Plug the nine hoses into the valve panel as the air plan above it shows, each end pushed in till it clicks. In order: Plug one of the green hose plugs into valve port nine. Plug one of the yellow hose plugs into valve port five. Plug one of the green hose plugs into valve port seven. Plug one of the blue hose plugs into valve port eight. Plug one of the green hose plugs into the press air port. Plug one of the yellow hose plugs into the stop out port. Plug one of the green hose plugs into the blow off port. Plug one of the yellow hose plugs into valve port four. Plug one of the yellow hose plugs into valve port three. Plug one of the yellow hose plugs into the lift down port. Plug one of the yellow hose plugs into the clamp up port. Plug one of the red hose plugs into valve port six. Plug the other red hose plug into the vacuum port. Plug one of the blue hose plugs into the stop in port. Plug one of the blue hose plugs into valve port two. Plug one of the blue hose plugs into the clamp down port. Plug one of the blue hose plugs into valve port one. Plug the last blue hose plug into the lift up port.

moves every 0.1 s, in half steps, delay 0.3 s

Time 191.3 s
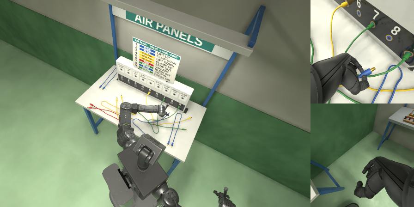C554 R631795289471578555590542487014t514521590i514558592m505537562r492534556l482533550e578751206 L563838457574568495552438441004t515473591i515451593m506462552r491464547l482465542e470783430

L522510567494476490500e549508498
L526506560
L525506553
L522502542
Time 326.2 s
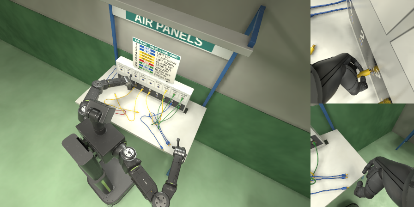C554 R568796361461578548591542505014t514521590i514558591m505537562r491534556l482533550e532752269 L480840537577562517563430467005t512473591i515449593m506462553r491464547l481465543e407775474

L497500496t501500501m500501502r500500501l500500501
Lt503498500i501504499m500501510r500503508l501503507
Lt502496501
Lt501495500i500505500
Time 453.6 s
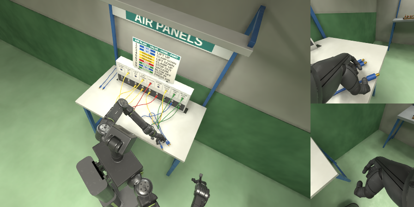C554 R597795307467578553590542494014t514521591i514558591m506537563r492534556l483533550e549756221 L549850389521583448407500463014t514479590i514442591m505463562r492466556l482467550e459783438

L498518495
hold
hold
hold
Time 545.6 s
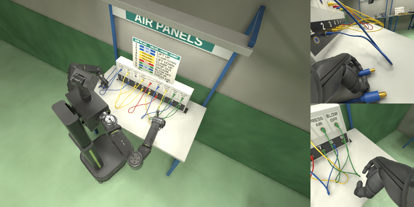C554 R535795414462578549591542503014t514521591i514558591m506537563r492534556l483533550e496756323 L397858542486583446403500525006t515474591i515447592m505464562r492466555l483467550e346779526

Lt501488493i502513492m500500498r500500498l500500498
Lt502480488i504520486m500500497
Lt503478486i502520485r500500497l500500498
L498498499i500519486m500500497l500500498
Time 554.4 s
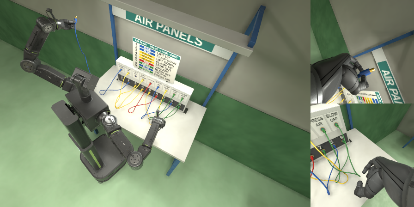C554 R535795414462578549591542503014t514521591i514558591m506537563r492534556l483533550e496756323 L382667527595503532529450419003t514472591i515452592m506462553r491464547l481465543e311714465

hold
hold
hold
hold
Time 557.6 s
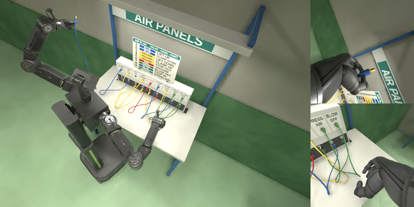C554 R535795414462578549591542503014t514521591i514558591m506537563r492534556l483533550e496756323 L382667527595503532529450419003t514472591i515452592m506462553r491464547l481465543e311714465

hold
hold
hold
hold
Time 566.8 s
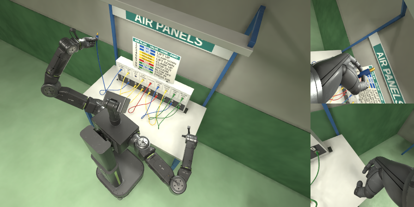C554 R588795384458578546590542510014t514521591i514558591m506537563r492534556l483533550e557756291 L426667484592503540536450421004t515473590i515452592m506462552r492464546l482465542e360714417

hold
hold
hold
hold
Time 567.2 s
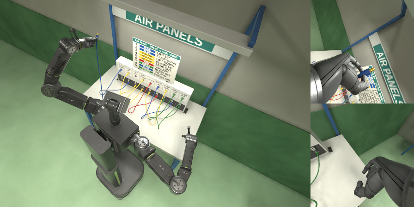C554 R588795384458578546590542510014t514521591i514558591m506537563r492534556l483533550e557756291 L426667484592503540536450421004t515473590i515452592m506462552r492464546l482465542e360714417

hold
hold
Lt500489495m500501501l500500501
hold
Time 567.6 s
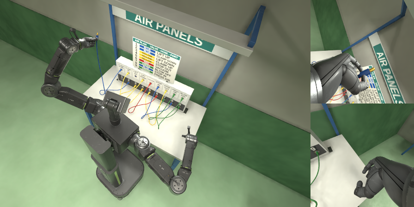C554 R588795384458578546590542510014t514521591i514558591m506537563r492534556l483533550e557756291 L426667484592503540536450421004t515473590i515452592m506462552r492464546l482465542e360714417

hold
hold
hold
hold
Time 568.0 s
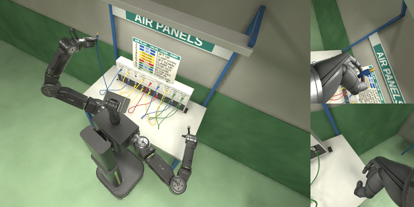C554 R588795384458578546590542510014t514521591i514558591m506537563r492534556l483533550e557756291 L426667484592503540536450421004t514473590i515452592m506462553r492464546l481465543e360714417

hold
hold
hold
hold
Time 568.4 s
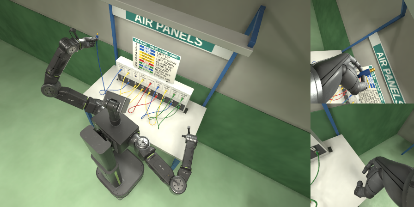C554 R588795384458578546590542510014t514521591i514558591m506537563r492534556l483533550e557756291 L426667484592503540536450421004t514473590i515452592m506463553r492464546l481465543e360714417

hold
hold
hold
hold
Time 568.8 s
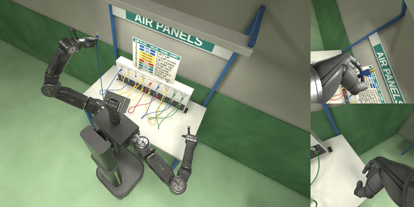C554 R588795384458578546590542510014t514521591i514558591m506537563r492534556l483533550e557756291 L426667484592503540536450421004t514473590i515452592m506463553r492464546l481465543e360714417

hold
hold
hold
hold
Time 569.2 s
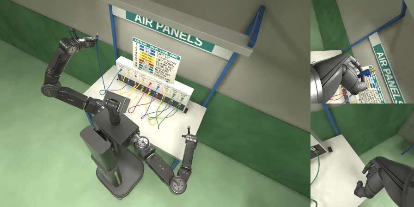C554 R588795384458578546590542510014t514521591i514558591m506537563r492534556l483533550e557756291 L426667484592503540536450421004t514473590i515452592m506463553r492464546l481465543e360714417

hold
hold
hold
hold
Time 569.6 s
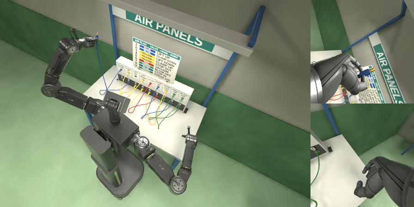C554 R588795384458578546590542510014t514521591i514558591m506537563r492534556l483533550e557756291 L426667484592503540536450421004t514473590i515452592m506463553r492464546l481465543e360714417

hold
hold
hold
hold
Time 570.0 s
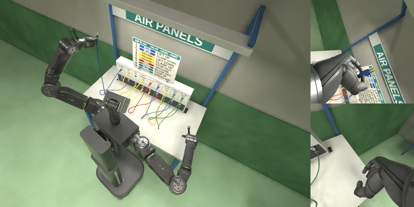C554 R588795384458578546590542510014t514521591i514558591m506537563r492534556l483533550e557756291 L426667484592503540536450421004t514473590i515452592m506463553r492464546l481465543e360714417

hold
hold
hold
hold
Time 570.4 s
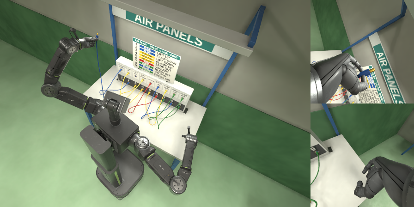C554 R588795384458578546590542510014t514521591i514558591m506537563r492534556l483533550e557756291 L426667484592503540536450421004t514473590i515452592m506463553r492464546l481465543e360714417

hold
hold
hold
hold
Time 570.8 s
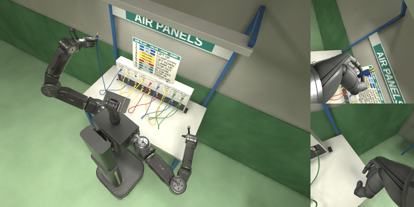C554 R588795384458578546590542510014t514521591i514558591m506537563r492534556l483533550e557756291 L426667484592503540536450421003t513473590i515452592m506463553r492464546l481465543e360714417

hold
hold
hold
hold
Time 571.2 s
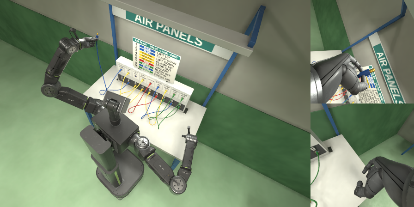C554 R588795384458578546590542510014t514521591i514558591m506537563r492534556l483533550e557756291 L426667484592503540536450421003t513473590i515452592m506463553r492464546l481465543e360714417

hold
hold
hold
hold
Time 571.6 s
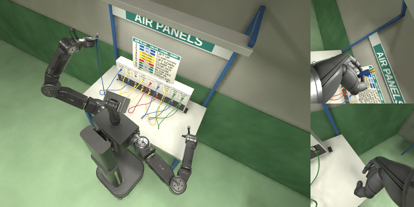C554 R588795384458578546590542510014t514521591i514558591m506537563r492534556l483533550e557756291 L426667484592503540536450421003t513473590i515452592m506463553r492464546l481465543e360714417

hold
hold
hold
hold
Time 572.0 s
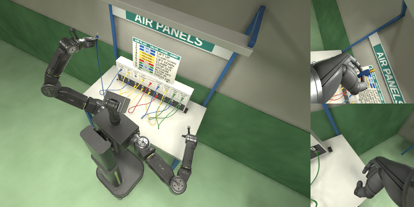C554 R588795384458578546590542510014t514521591i514558591m506537563r492534556l483533550e557756291 L426667484592503540536450421003t513473590i515452592m506463553r492464546l481465543e360714417

Lt503489495
hold
hold
hold
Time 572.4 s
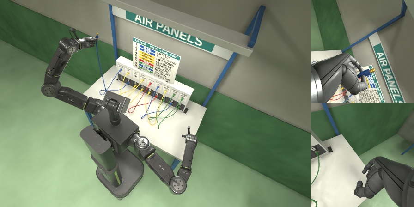C554 R588795384458578546590542510014t514521591i514558591m506537563r492534556l483533550e557756291 L426667484592503540536450421003t513473590i515452592m506463553r492464546l481465543e360714417

hold
hold
hold
hold
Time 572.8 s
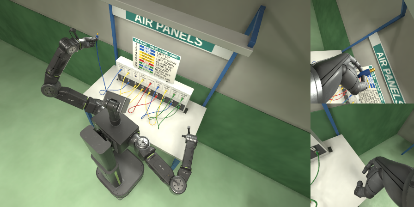C554 R588795384458578546590542510014t514521591i514558591m506537563r492534556l483533550e557756291 L426667484592503540536450421003t514473590i515452592m506463553r492464546l481465543e360714417

hold
hold
hold
hold
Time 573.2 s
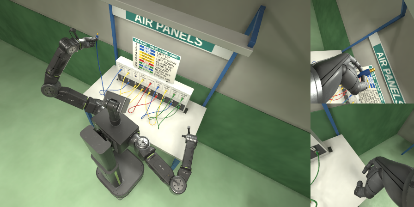C554 R588795384458578546590542510014t514521591i514558591m506537563r492534556l483533550e557756291 L426667484592503540536450421003t514473590i515452592m506463553r492464546l481465543e360714417

hold
hold
hold
hold
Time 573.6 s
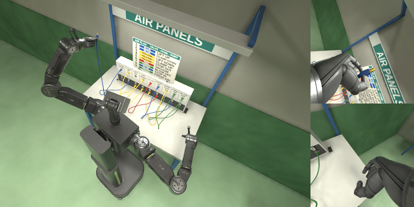C554 R588795384458578546590542510014t514521591i514558591m506537563r492534556l483533550e557756291 L426667484592503540536450421003t514473590i515452592m506463553r492464546l481465543e360714417

hold
hold
hold
hold
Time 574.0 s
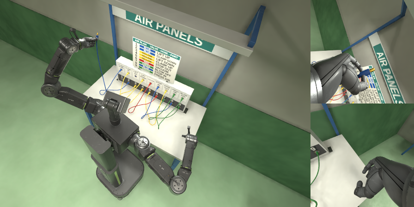C554 R588795384458578546590542510014t514521591i514558591m506537563r492534556l483533550e557756291 L426667484592503540536450421003t514473590i515452592m506463553r492464546l481465543e360714417

hold
hold
hold
hold
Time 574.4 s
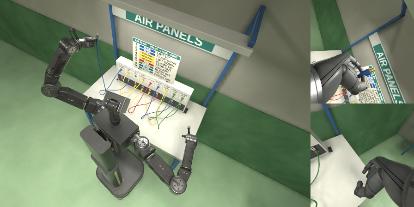C554 R588795384458578546590542510014t514521591i514558591m506537563r492534556l483533550e557756291 L426667484592503540536450421003t514473590i515452592m506463553r492464546l481465543e360714417

hold
hold
hold
hold
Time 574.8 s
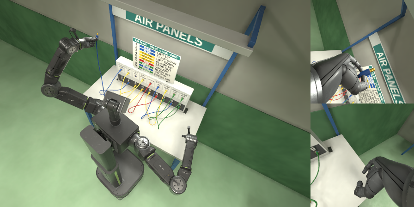C554 R588795384458578546590542510014t514521591i514558591m506537563r492534556l483533550e557756291 L426667484592503540536450421003t514473590i515452592m506463553r492464546l481465543e360714417

hold
hold
hold
hold
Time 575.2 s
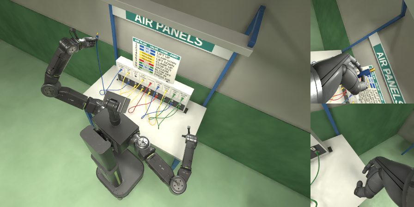C554 R588795384458578546590542510014t514521591i514558591m506537563r492534556l483533550e557756291 L426667484592503540536450421003t514473590i515452592m506463553r492464546l481465543e360714417

hold
hold
hold
hold
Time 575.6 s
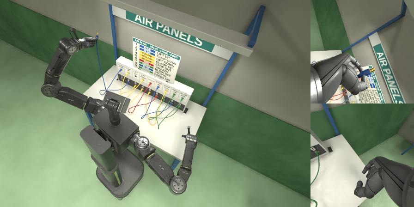C554 R588795384458578546590542510014t514521591i514558591m506537563r492534556l483533550e557756291 L426667484592503540536450421003t514473590i515452592m506463553r492464546l481465543e360714417

hold
hold
hold
hold
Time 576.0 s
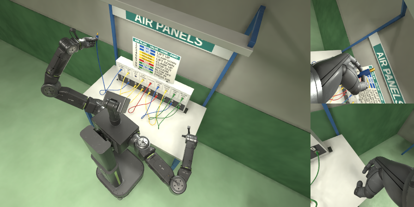C554 R588795384458578546590542510014t514521591i514558591m506537563r492534556l483533550e557756291 L426667484592503540536450421003t514473590i515452592m506463553r492464546l481465543e360714417

hold
hold
hold
hold
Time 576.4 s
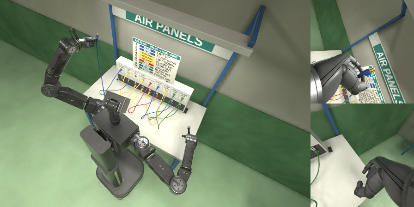C554 R588795384458578546590542510014t514521591i514558591m506537563r492534556l483533550e557756291 L426667484592503540536450421003t514473590i515452592m506463553r492464546l481465543e360714417

hold
hold
hold
hold
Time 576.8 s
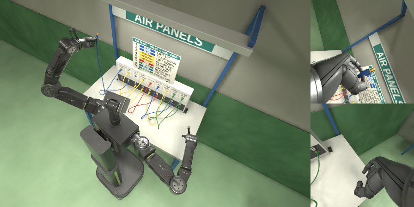C554 R588795384458578546590542510014t514521591i514558591m506537563r492534556l483533550e557756291 L426667484592503540536450421003t514473590i515452592m506463553r492464546l481465543e360714417

L500506500
L501516498497502501500
L505532496
L507546495495502502500
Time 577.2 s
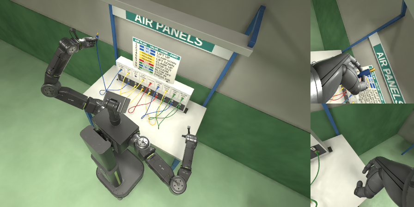C554 R588795384458578546590542510014t514521591i514558591m506537563r492534556l483533550e557756291 L426667484592503540536450421003t514473590i515452592m506463553r492464546l481465543e360714417

L509558496495504502500t501488495i503513492
L509564496492504502500t501486494i503515490
L504574500487502502500t502483492i504516488
L498584503483496502500t502481490i504518486
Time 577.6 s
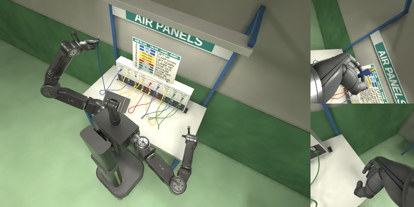C554 R588795384458578546590542510014t514521591i514558591m506537563r492534556l483533550e557756291 L427673484592504539535448422003t514473590i515452592m506463553r492464546l481465543e359717417

L487598511477492501500t503479488i505520484
L477608517473488499500t503478487i505521482e479544484
L470616520470486497500
L468620521468484496500
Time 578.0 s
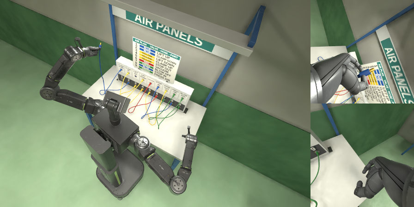C554 R588795384458578546590542510014t514521591i514558591m506537563r492534556l483533550e557756291 L428686484592507539535443426003t514473590i515452592m506463553r492464546l481465543e355723418

L467622523468484496500
L466622524470486497500
L463620530470490499500
L459616532474494501500
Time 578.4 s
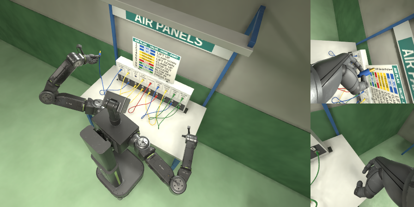C554 R588795384458578546590542510014t514521591i514558591m506537563r492534556l483533550e557756291 L423706488589511544539431439003t514472590i516452592m506463553r492464546l481465543e351732415

L454614536476498505500
L452614540480500507500
L451612542482502508500
L450612543482502508500
